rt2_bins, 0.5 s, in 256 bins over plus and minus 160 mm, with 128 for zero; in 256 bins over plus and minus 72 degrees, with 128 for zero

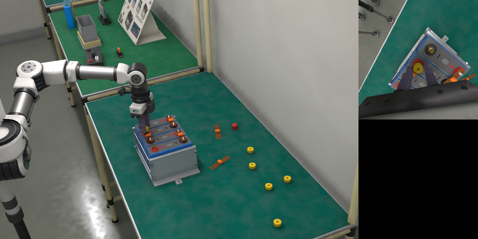R 616 351 158, 0 -1 -100, 36 93 -1, 30. Base. Camera 771 -1079 1160, -1 82 -57, 100 -4 -8

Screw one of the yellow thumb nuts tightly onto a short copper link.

0 128 128 128 128 128 128 226 128 128 128
